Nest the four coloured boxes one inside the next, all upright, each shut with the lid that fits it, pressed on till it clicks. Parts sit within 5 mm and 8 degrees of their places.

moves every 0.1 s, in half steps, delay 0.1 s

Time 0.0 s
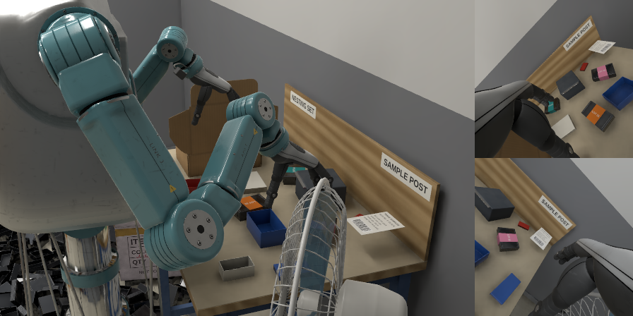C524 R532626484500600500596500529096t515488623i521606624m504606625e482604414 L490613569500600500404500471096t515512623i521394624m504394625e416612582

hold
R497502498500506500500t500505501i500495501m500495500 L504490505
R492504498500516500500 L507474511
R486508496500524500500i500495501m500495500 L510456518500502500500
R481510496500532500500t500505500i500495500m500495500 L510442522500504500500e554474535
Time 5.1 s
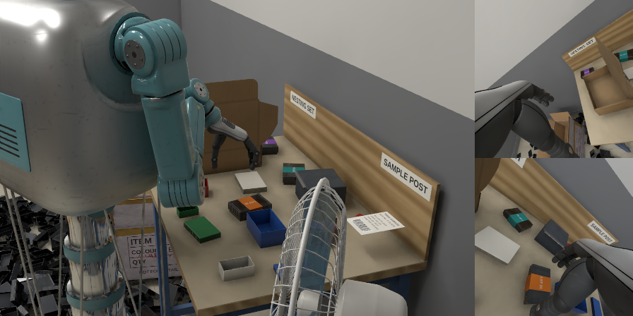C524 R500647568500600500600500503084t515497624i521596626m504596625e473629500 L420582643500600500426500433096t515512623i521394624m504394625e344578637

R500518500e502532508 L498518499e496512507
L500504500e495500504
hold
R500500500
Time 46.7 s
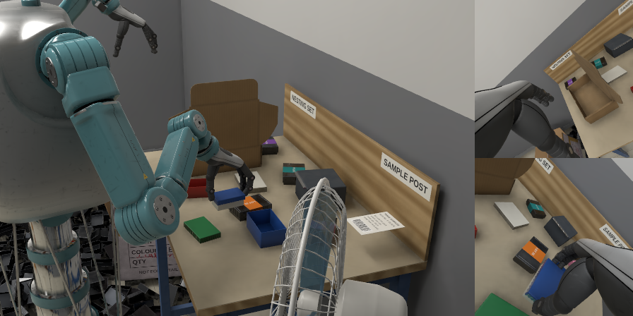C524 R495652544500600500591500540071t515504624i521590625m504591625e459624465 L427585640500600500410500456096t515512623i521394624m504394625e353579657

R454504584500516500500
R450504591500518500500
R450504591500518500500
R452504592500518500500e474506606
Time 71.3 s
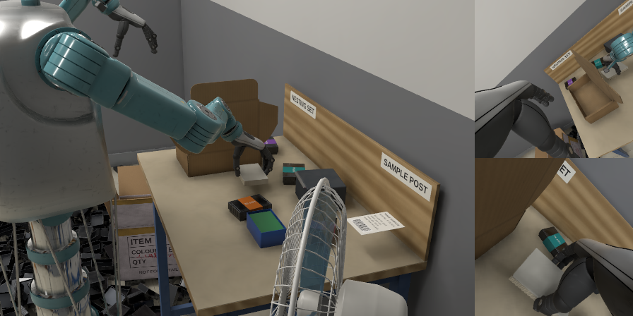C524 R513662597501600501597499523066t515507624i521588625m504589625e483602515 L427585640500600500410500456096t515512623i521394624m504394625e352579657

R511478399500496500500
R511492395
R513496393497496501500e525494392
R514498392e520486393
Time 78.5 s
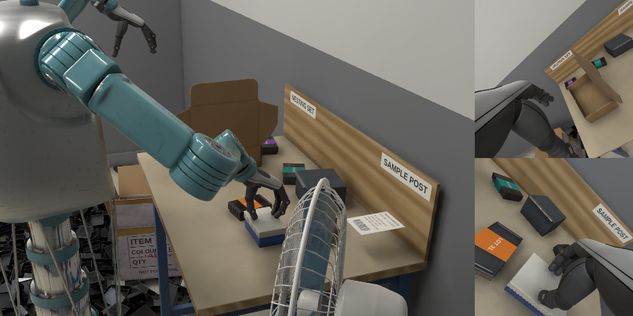C524 R520663534501600501595499530039t514519624i521573625m505574625e488595455 L427585640500600500410500456096t515512623i521394624m504394625e353579657

Ri501504500
Ri501504500m500502500
Rt503499501
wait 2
R502496501t503497501i500503500m499503501
R500486500t504497501
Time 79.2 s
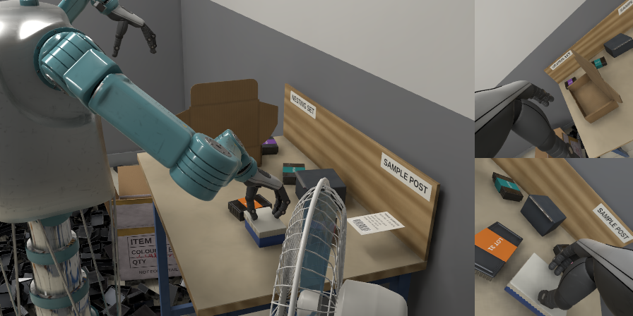C524 R519663534500600501595500530040t514520624i522576625m505575625e488595455 L427585640500600500410500456096t515512623i521394624m504394625e353579657

R499470490t501498500i499501500
R489454475t499501500i499498501m500499500
R487436460i500497500
R486426450t498501500
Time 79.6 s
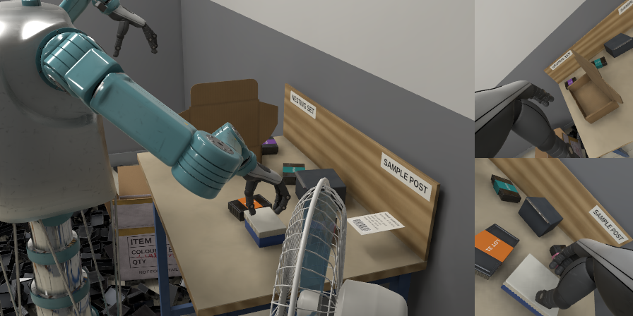C524 R518655530500600500595500530044t516517625i521577626m504576626e488590449 L427584640500600500410500456096t515512623i521394624m504394625e353579657

R484422441
R483424443
R486438454
R490458466
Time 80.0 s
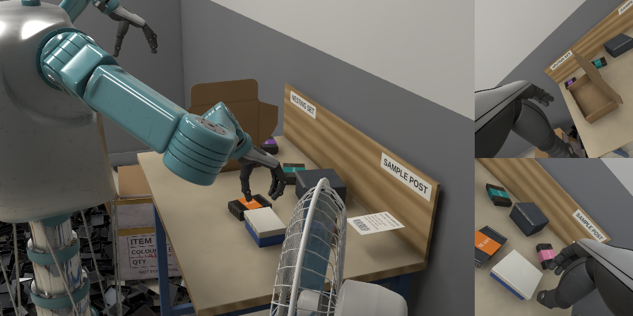C524 R515639519500600500595500530042t515518625i521575625m504576626e485576438 L427584640500600500410500456096t515512623i521394624m504394625e353579657

R494478483
hold
hold
hold
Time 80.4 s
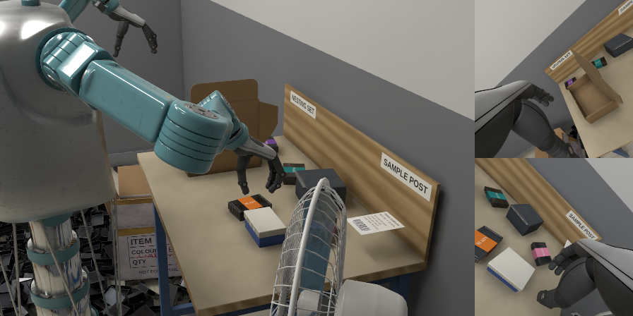C524 R514635515500600500595500530042t515518625i521575625m504576626e484573435 L427585640500600500410500456096t515512623i521394624m504394625e353579657

hold
hold
hold
hold
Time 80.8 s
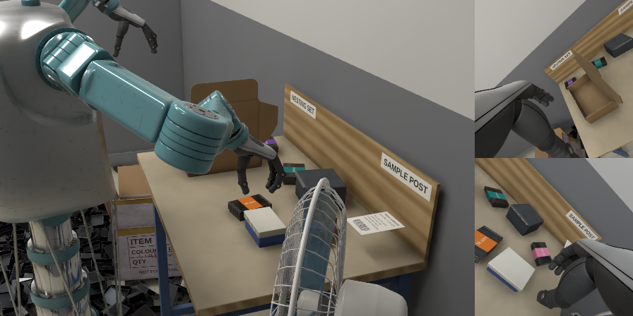C524 R514635515500600500595500530042t515518625i521575625m504576626e484573435 L427585640500600500410500456096t515512623i521394624m504394625e353579657

hold
hold
hold
hold
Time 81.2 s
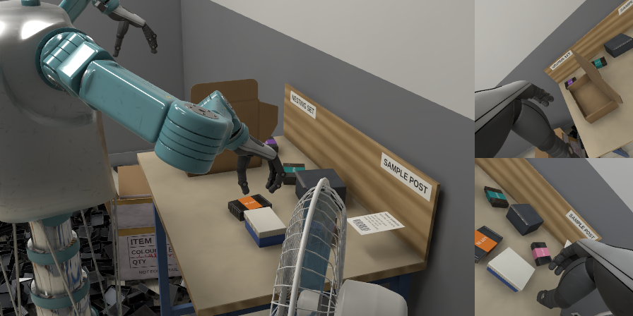C524 R514635515500600500595500530042t515518625i521575625m504576626e484573435 L427585640500600500410500456096t515512623i521394624m504394625e353579657

done
